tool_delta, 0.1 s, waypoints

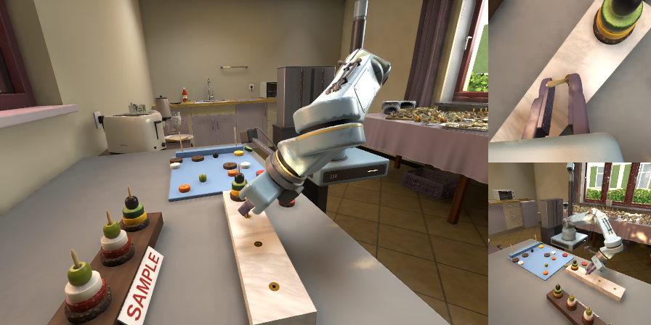R 7 208 378, -55 76 34, 52 0 86, 18. Camera 269, -1 32 95, 100 4 0

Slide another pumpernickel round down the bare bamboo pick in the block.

R497505449500500499500
